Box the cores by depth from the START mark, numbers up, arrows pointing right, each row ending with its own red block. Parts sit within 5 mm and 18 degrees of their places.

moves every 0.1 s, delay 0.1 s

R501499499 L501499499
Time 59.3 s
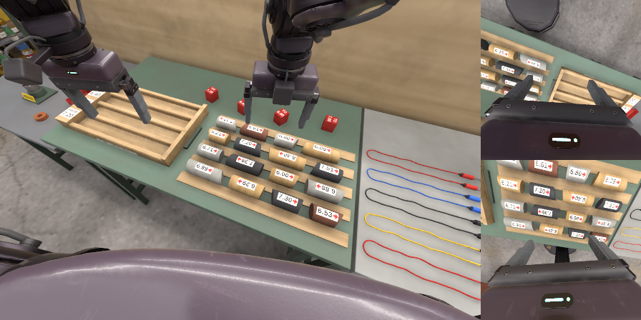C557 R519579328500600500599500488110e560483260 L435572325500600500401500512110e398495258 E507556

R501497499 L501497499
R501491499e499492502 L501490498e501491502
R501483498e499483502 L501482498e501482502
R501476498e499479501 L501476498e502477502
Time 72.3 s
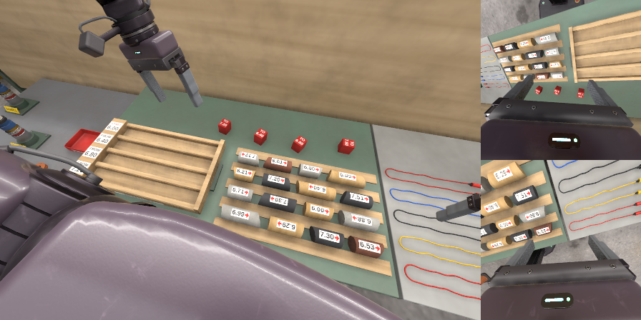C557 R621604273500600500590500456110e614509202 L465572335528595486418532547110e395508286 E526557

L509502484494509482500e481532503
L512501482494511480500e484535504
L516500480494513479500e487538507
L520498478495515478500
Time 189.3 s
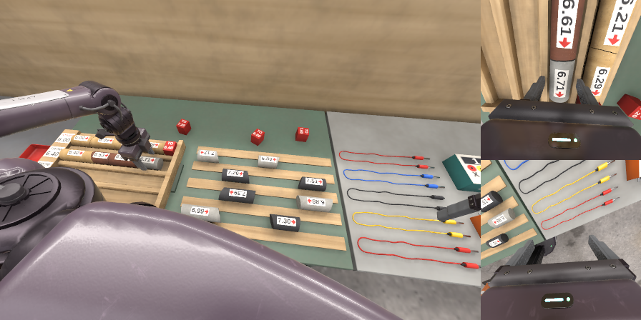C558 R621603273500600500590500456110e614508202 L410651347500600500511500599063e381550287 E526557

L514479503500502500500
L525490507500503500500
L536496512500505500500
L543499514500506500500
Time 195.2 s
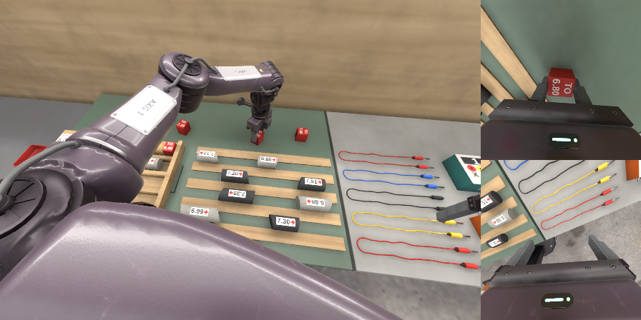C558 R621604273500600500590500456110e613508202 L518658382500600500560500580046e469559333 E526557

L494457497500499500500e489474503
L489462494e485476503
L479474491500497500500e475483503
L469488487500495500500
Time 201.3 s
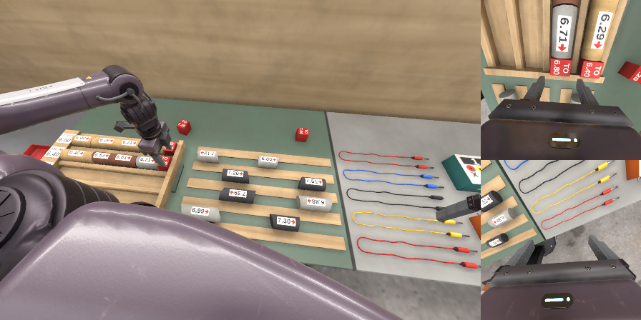C557 R621604273500600500590500456110e614508203 L433642345500600500512500599063e384553295 E526557

Re500500503 L554499502e529488541
L555499501
L554498502
L554500500
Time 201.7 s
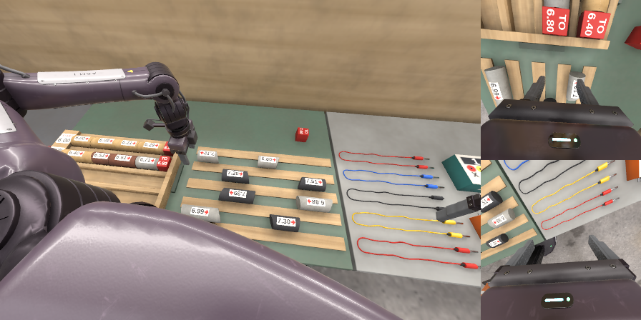C558 R621604273500600500590500456110e613508202 L456642347500600500512500599063e396548312 E526557

L555499502
L555499502e549495530
L555500502e551495526
L554500502e550498521
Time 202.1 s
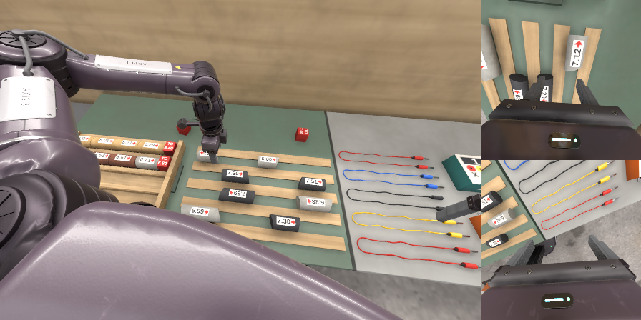C558 R621604273500600500590500456110e613508202 L480642348500600500512500599063e415546327 E526557

L555500502e552501517
L554501502e552503513
L553504502e552505509
L551506502e551507505
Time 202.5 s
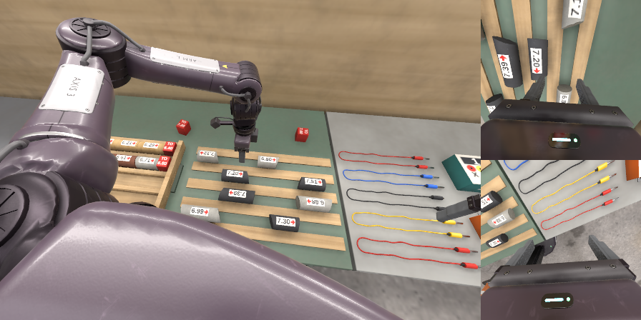C558 R621604273500600500590500456110e613508202 L505643349500600500512500599063e438546335 E526557

L542507501e544508501
L532506501e536507498
L519504501e522504499
L508502501
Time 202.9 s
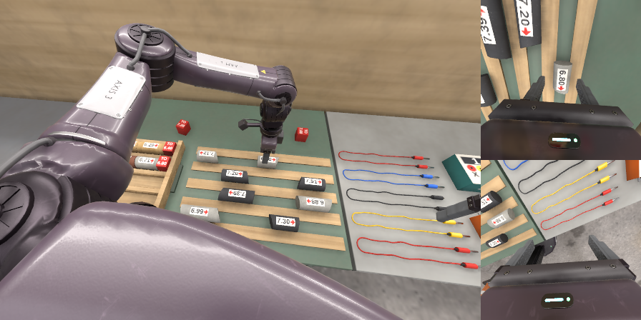C558 R621604273500600500590500456110e612508202 L524646350499600500512501599063e457549335 E526557

L501501500
hold
hold
hold
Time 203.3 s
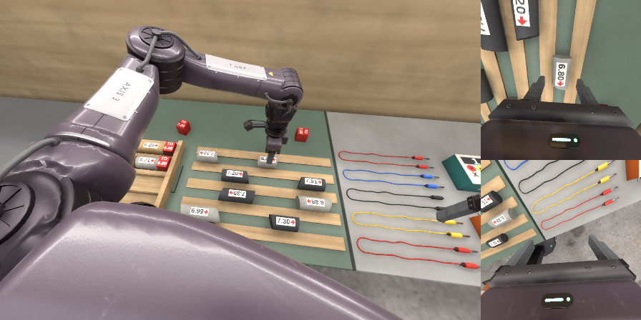C558 R621604273500600500590500456110e613508202 L527646350500600500512500599063e460549335 E526557

hold
hold
L497499500
hold
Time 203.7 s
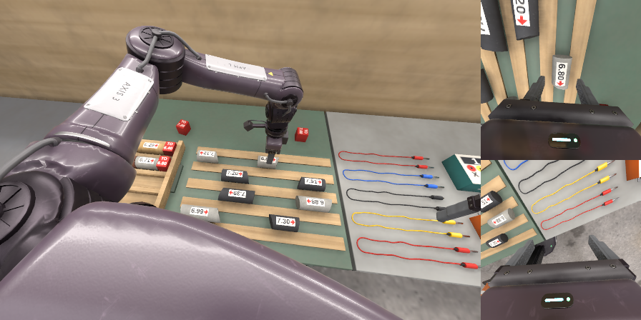C558 R621604273500600500590500456110e613508202 L527646350500600500512500599063e460549335 E526557

hold
hold
L498507499
L498516499
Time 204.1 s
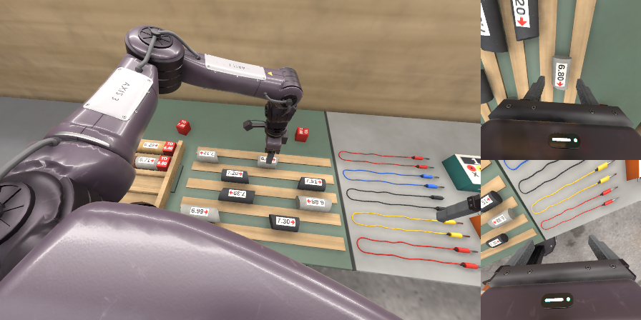C558 R621604273500600500590500456110e613508202 L526647350500600500512500599063e459549335 E526557

L499522499
L499523499
L498520499
L498514500
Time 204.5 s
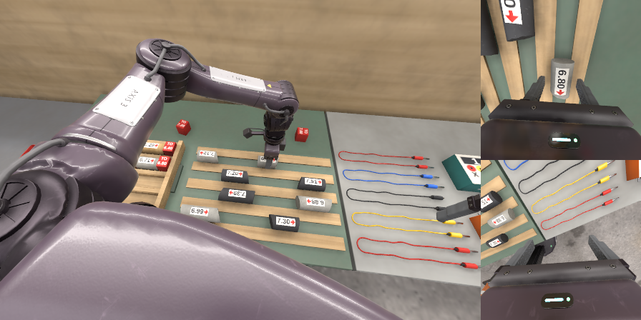C558 R621604273500600500590500456110e613508202 L526656350500600500512500599063e461554335 E526557

L499509499
L499505499
hold
hold
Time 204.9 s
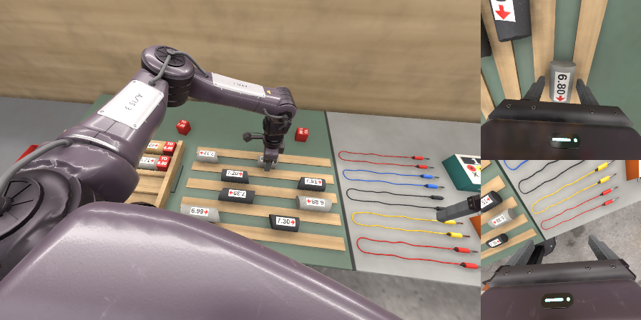C558 R621604273500600500590500456110e613508202 L526660350500600500512500599063e462557335 E526557

L499499500
hold
L499499499500500500467
hold
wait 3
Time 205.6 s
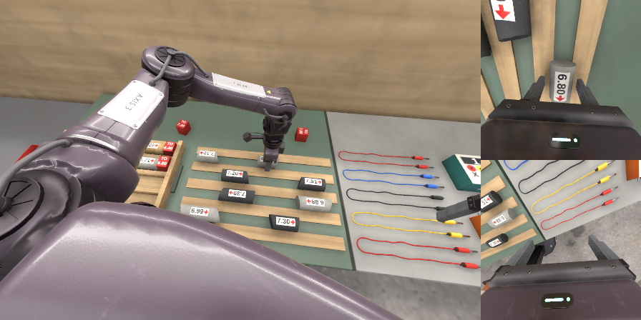C558 R621604273500600500590500456110e613508202 L526660350500600500512500599057e462557335 E526557

hold
hold
L498493500
L498485500
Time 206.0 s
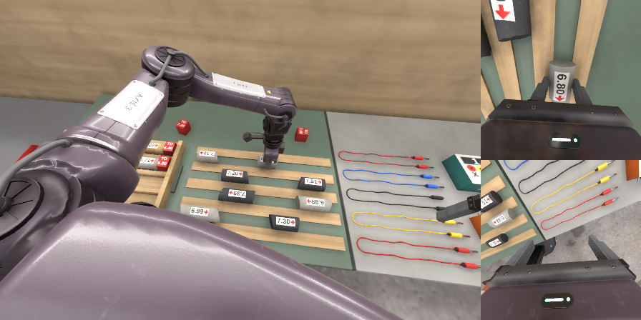C558 R621604273500600500590500456110e613508202 L526660350500600500512500599047e462557335 E526557

L499469500
L497455499e492476502
L491456499e489473501
L483466498e485472500
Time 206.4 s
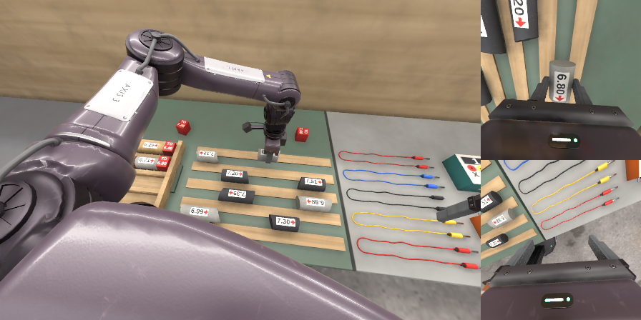C558 R621604273500600500590500456110e613508201 L525646350500600500512500599047e459550335 E526557

L470482497e474481500
L459493497e465491499
L451499497
L448499497
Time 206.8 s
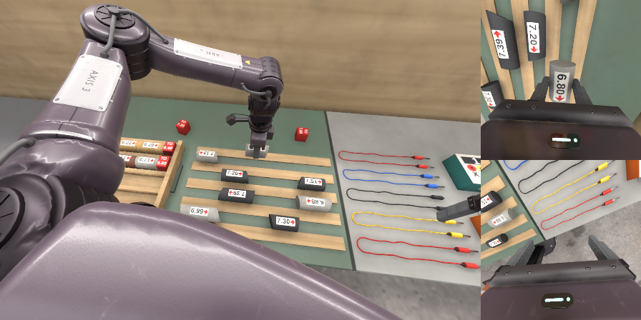C558 R621603273500600500590500456110e613508202 L511639349500600500512500599047e446541335 E526557

L446498496
L446498495500500500500
L447498496e453499483
L447499496e456500480
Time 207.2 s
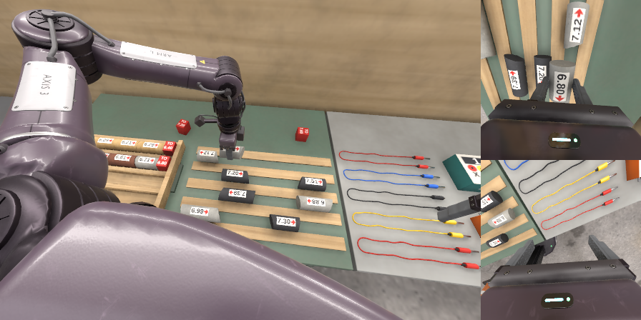C558 R621603273500600500590500456110e613508201 L488639348500600500512500599047e425542330 E526557

L447499496
L446499496
L446499496
L447499495
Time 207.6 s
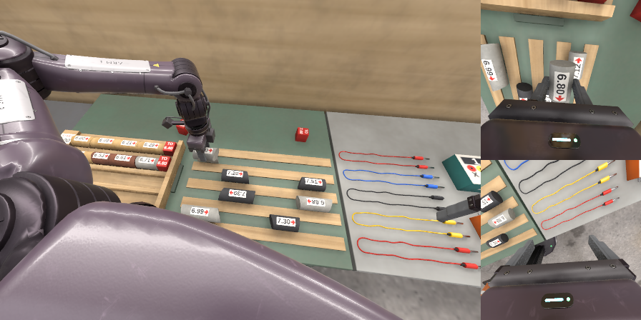C558 R621604273500600500590500456110e613508202 L465639346500600500512500599047e404544319 E526557

L448498495
L448498496
L447498496
L448499496
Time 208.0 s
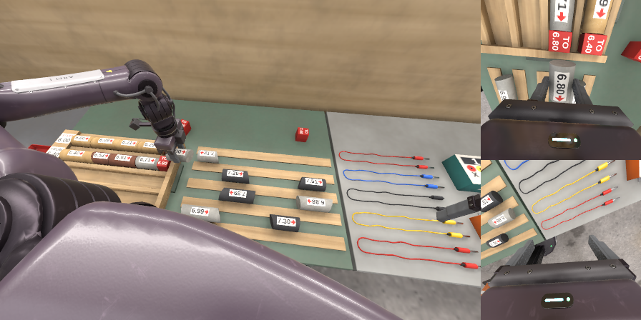C558 R621603273500600500590500456110e614508202 L441640345500600500512500599047e388550302 E526557

L448499496
L448499496e486502468
L448498495e489493472
L448498496e492490476
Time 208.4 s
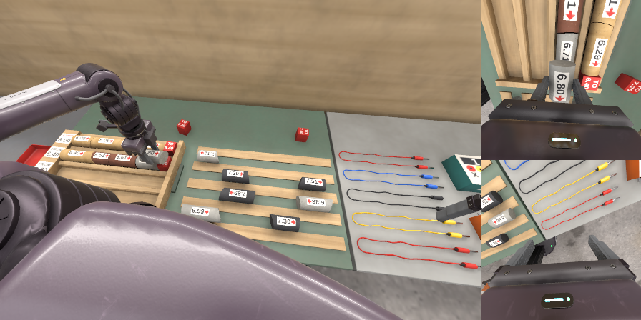C558 R621604273500600500590500456110e614509202 L418640343500600500512500599047e380555285 E526557

Re500500502 L448498496e494487479
L448498496e497482483
L447498496e498480487
L448498496e500482493
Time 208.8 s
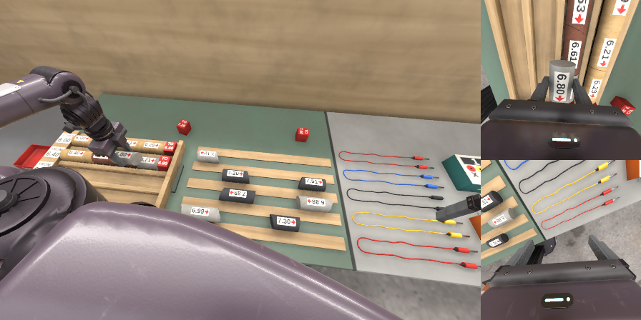C557 R621604273500600500590500456110e614508203 L395640342500600500512500599047e377549275 E526557

L448498496e500488495
L448498496
L448498495
L448498495
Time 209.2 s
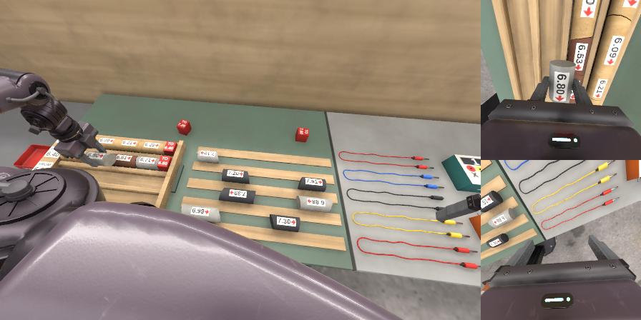C558 R622604273500600500590500456110e614508203 L371640341500600500512500599047e377543272 E526557

L448497496
L449498495
L450498495
L452498496
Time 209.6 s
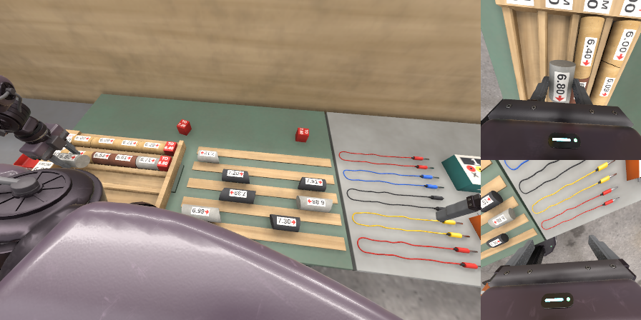C557 R622604273500600500590500456110e614508203 L348640339501600500512500599047e378543276 E526557

L460499496
L470501497
L482501498
L492500498
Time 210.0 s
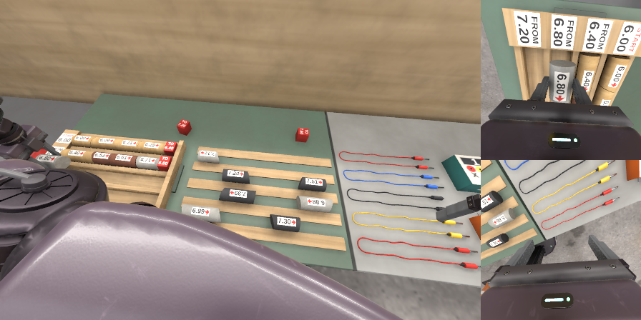C558 R622604273500600500590500456110e614508202 L332641338500600500512500599047e381546285 E526557

L497498497
hold
hold
L501498499
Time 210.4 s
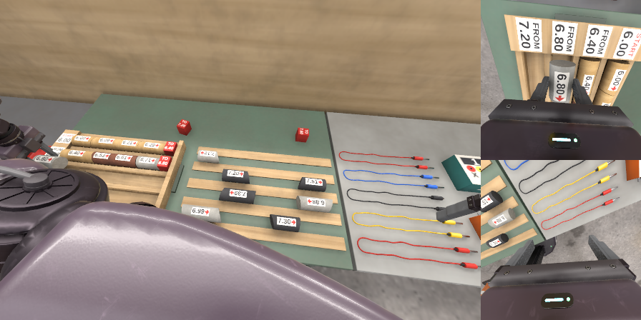C558 R622604273500600500590500456110e614508202 L331641338500600500512500599047e381548287 E526557

L501499499
L503504498
L504510498
L503514498
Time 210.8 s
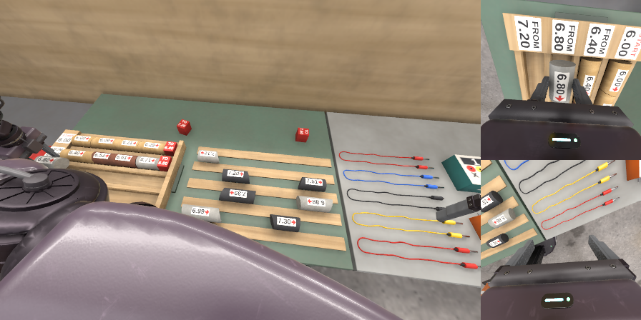C558 R622604273500600500590500456110e614508202 L331644338500600500512500599047e381548287 E526557

L502517499
L501518499
L500516499
L499512498
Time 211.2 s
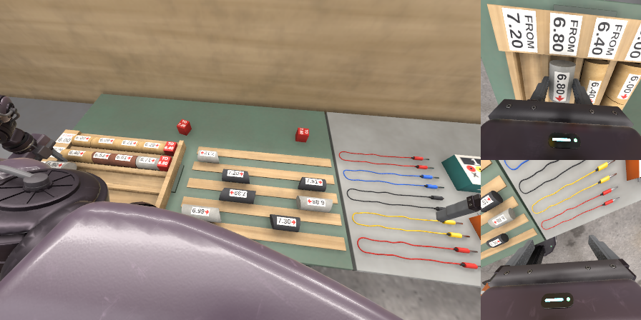C558 R622604273500600500590500456110e614508202 L332652338500600500512500599047e382550289 E526557

L498508498
L499504499
L499502499
hold
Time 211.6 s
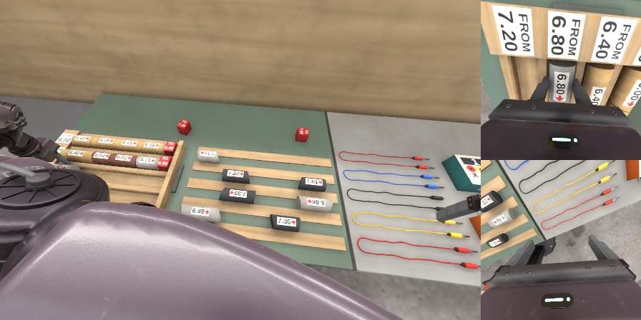C558 R622604273500600500590500456110e614508202 L331656338500600500512500599047e383552292 E526557

L500499499
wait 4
L501499498500500500516
hold
hold
